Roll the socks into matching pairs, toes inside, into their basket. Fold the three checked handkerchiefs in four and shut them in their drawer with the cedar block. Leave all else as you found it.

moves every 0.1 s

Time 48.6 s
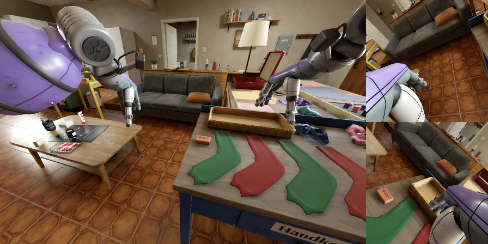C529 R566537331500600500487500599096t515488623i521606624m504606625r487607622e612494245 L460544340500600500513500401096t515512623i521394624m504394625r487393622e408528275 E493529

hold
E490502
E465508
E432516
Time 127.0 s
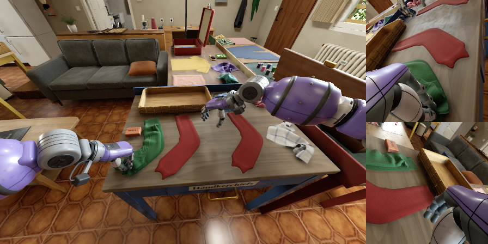C545 R533598347500600500423500564053t515513624i521580625m504581625r487580622e604544281 L449612301495600494432492427000t515463625i523451625m504453626r488453621e379546239 E495545

L503492504491500508500
L504494505490500509500
L504495506490500510500
L504494506490500510500
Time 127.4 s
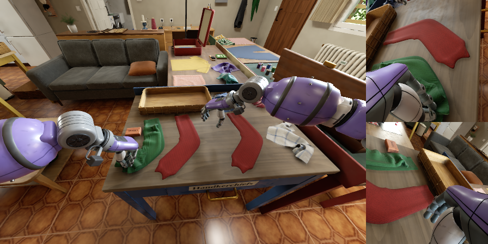C545 R533599348500600500423500564053t515513624i521580625m504581625r487580622e604544281 L450609303480595478435470430000t515463625i523451625m504453626r488453621e383546251 E495545

L504494505490500510500
L504495506490500510500
L504496506490500509500
L504496506490500509500
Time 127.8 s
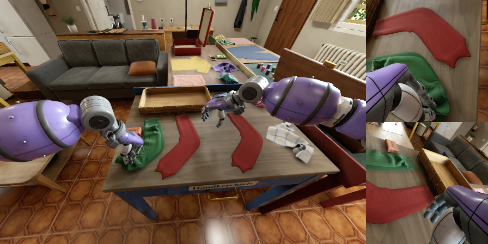C545 R533599348500600500423500564053t515513624i521580625m504581625r487580622e604544281 L451607304469588466440453435000t515463625i523451625m504453626r488453621e390546263 E495545

L506497507489500510500
L507499508489500511500
L507500509489500511500
L507501509489500511500
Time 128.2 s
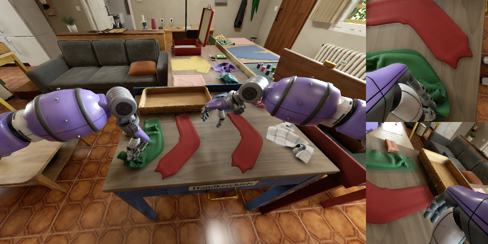C545 R533599348500600500423500564053t515513624i521580625m504581625r487580622e604544281 L453605308455574450450433446000t515462625i523451625m504453626r488453621e401546275 E495545

L507501508489501511500
L507501508490501510500
L504501505494500506500
hold
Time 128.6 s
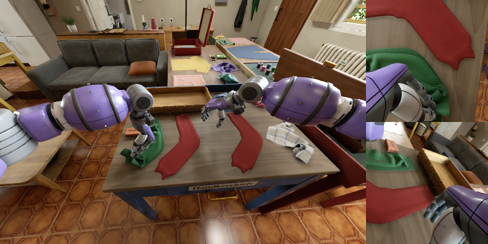C545 R533599348500600500423500564053t515513624i521580625m504581625r487580622e604544281 L455605310446561442458421455000t515462625i523451625m504453626r488453621e412547283 E495545

L500500500
hold
hold
L502501503498500502500
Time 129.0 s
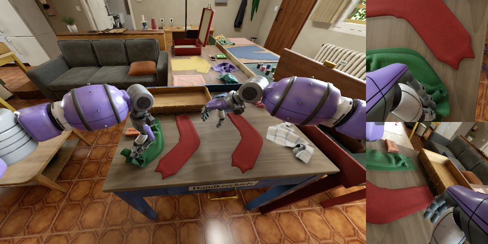C545 R533599348500600500423500564053t515513624i521580625m504581625r487580622e604544281 L455605310446561442459421455000t515462625i523451625m504453626r488453621e412547283 E495545

L504502506496500503500
L505503508495500504500
L505504508495500504500
L505504508496500504500
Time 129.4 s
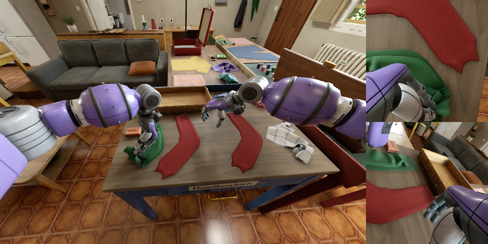C545 R533599348500600500423500564053t515513624i521580625m504581625r487580622e604544281 L457606313443554438463416461000t515462625i523451625m504453626r488453621e419547287 E495545

L505503507496500504500
L506503507
L506505507500501501500
L505506508
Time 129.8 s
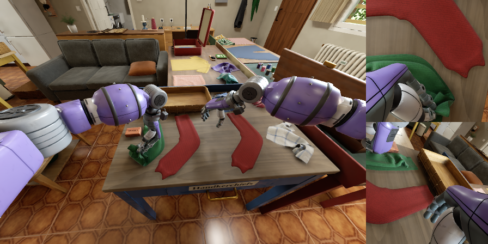C545 R533599348500600500423500564053t515513624i521580625m504581625r487580622e604544281 L459608316441550437466413463000t515462625i523451625m504453626r488453621e425548289 E495545

L505505507
L503503504
hold
hold
L500499501t502480493m500506497
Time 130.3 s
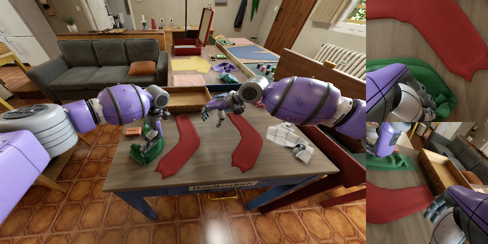C545 R533599348500600500423500564053t515513624i521580625m504581625r487580622e604544281 L460609318441550437466414463000t515462625i523451625m504453626r488453621e428549290 E495545

L501498502t501489495i498503498m500499498r499494501
L502497502t500504499i499488501m499485500r499482502
L502497502t500516500i499479501m500479501r499478502
Lt500519500i499480500m500477500r501485500
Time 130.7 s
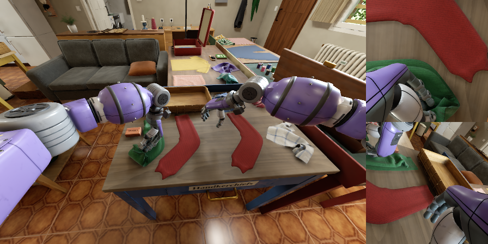C545 R533599348500600500423500564053t515513624i521580625m504581625r487580622e604544281 L461608319441550437466414463009t515465624i521442626m504441626r487438623e429548291 E495545

L502498501i499485499m500486499r501491498
L502498502t500506500i500494499m500494499r501494499e502494502
L502497503t500501500e503495502
L503496504501500499500
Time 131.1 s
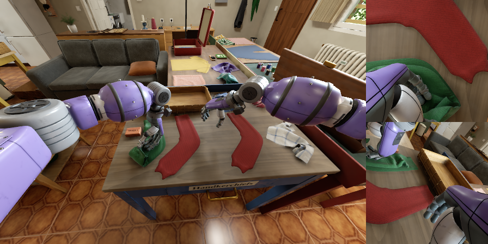C545 R533599348500600500423500564053t515513624i521580625m504581625r487580622e604544281 L462607320441551437466414463037t515479624i521427625m504428625r488427622e430547291 E495545

L504495504502500498500
L505494505502500497500
L505493505503500497500
L505494506503500497500
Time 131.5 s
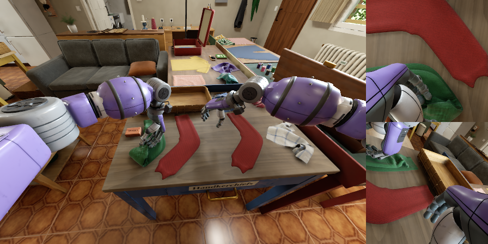C545 R533599348500600500423500564053t515513624i521580625m504581625r487580622e604544281 L464604322443555439462417460036t515479624i521427625m504427625r488427622e430546292 E495545

L504494505503500497500
L502492502506500494500
L499490500510500491500
L498489499511499490500
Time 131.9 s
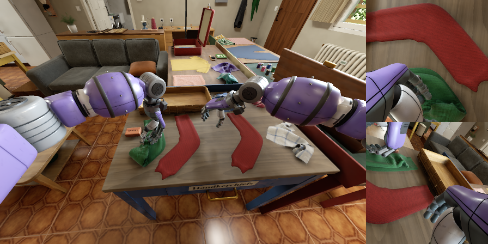C545 R533599348500600500423500564053t515513624i521580625m504581625r487580622e604544281 L465601323450567446454426451036t515479624i521427625m504427625r488427622e424544290 E495545

L498490498511499490500
L499490498511500489500
L498491497511500489500
L495493495511500489500
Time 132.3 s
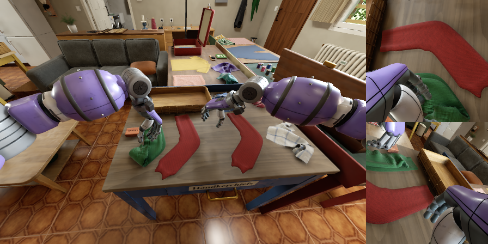C545 R533599348500600500423500564053t515513624i521580625m504581625r487580622e604544281 L465598322462583459444444439036t515479624i521427625m504427625r488427622e412544284 E495545

L493495493512500489500
L492496492512500488500e468501474
L492496492512500488500e469501472
L492497491512500488500e471502470
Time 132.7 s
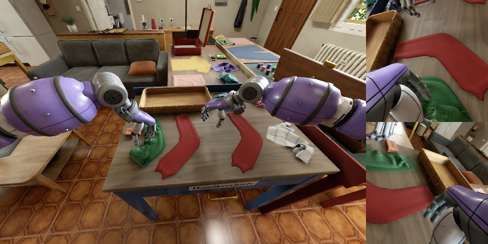C545 R533599348500600500423500564053t515513624i521580625m504581625r487580622e604544281 L462596320475593474437464432036t515479624i521427625m504427625r488427622e398544273 E495545

L493497491512500488500
L492496492513499488500
L492497492512500489500
L495499495507500493500
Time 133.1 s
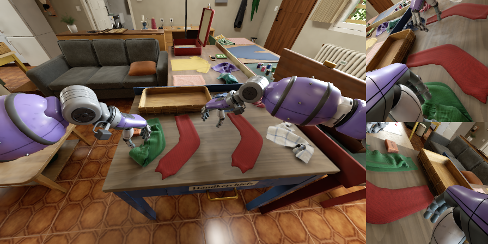C545 R533599348500600500423500564053t515513624i521580625m504581625r487580622e604544281 L459595317493600493432490427036t515479624i521427625m504427625r488427622e388545259 E495545

L499500498
hold
hold
L497504496505497496500t500503500i500497500m500497500r500497500
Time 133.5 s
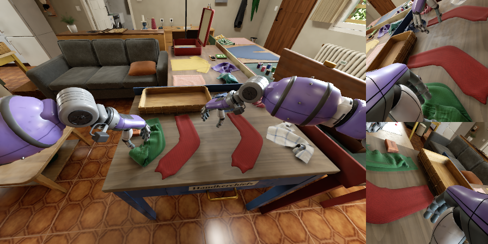C545 R533599347500600500423500564053t515513624i521580625m504581625r487580622e604544281 L459595317494600493432491427036t515479624i521427625m504427625r488427622e386545257 E495545

L494508491510494492500t500508500i500492500m500492500r500492500
L493510489512493490500
L494510489512493490500
L495511489512493490500
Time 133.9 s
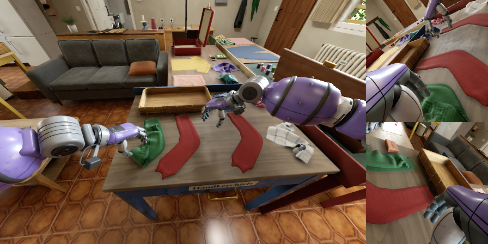C545 R533599348500600500423500564053t515513624i521580625m504581625r487580622e604544281 L457599313509599512442515420052t515486624i521420625m504420625r488419622e381547243 E495545

L495511490512494491500
L497511493508497494500
L498511496504499497500
L498512498
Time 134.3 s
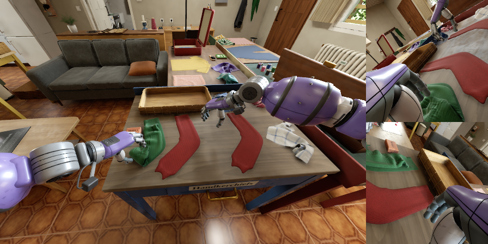C545 R533599348500600500423500564053t515513624i521580625m504581625r487580622e604544281 L456604311515596523447528420052t515487624i521420625m504419625r488419622e378548234 E495545

L498512498502500499500
L499512498502500499500
L499511497502500499500
L499509498501500499500
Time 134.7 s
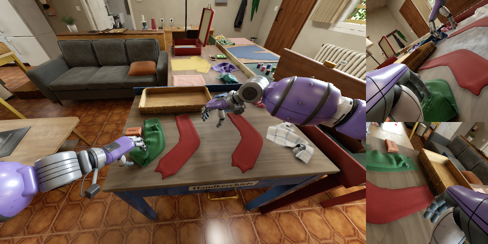C545 R533599348500600500423500564053t515513624i521580625m504581625r487580622e604544281 L456609310517595526447531421052t515487624i521420625m504419625r488419622e379550233 E495545

L499507500
L500505500
L501505500
L500505500
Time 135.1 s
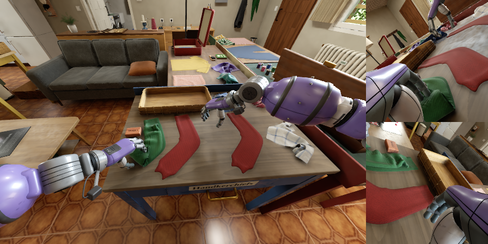C545 R533599348500600500423500564053t515513624i521580625m504581625r487580622e604544281 L456611310517595526447531421052t515487624i521420625m504419625r488419622e379551232 E495545

L500505500
L500503500
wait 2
L500502501t501495500i500505500m500505500r500505500
hold
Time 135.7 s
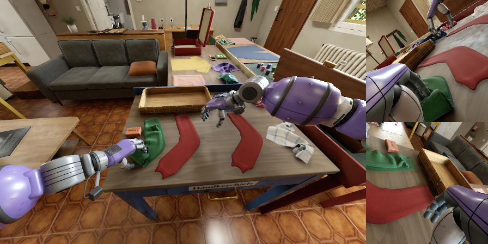C545 R533599348500600500423500564053t515513624i521580625m504581625r487580622e604544281 L456612310517595525447531421051t515487624i521420625m504420625r488420622e379552233 E495545

L501502502i500505500m500505500r500505500
Lt500496500i500505500m500505500r500506500
L501502502t500497500i500504500m500505500r500506500
Lt500497500i500504500m500505500r500506500
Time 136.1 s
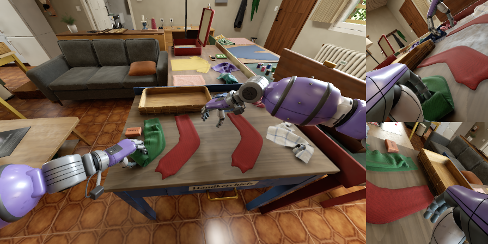C545 R533599348500600500423500564053t515513624i521580625m504581625r487580622e604544281 L456612310517595525447531421038t515481624i521427625m504427625r488427622e379553233 E495545

L501501501t500497500i500504500m500505500r500506500
L501502502t500497500i500504500m500505500r500506500
L501502502t500497500i500504500m500505500r500506500
L501502502t500497500i500504500m500505500r500506500
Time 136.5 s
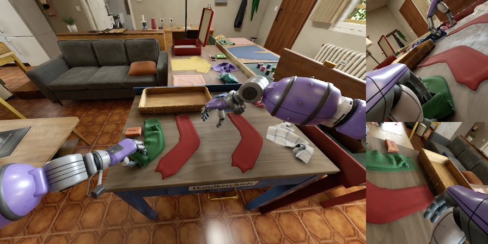C545 R533599348500600500423500564053t515513624i521580625m504581625r487580622e604544281 L456613311517595525447531421030t515477624i521432625m504433625r488434622e380553234 E495545

Lt500497500i500504500m500505500r500506499
L501502501t500497500i500504500m500505500r500506499
L501502502t500497501i500504500m500505500r500506500
Lt500497501i500504500m500505500
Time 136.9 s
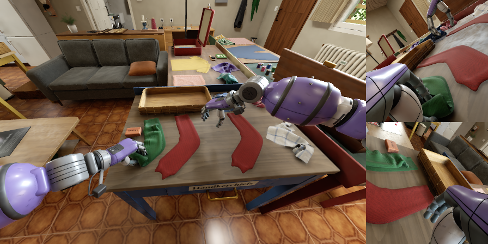C545 R533599348500600500423500564053t515513624i521580625m504581625r487580622e604544281 L457613312517595526447531421021t515474624i521436625m504439625r488442621e380554234 E495545

L501502501t500497501i500505500m500505500r500505500
L501502501t500495500i500505500m500506500r500506500
L501503502t500494500i500505500m500506500
L501503502t500494500i500505500m500506500r500505500
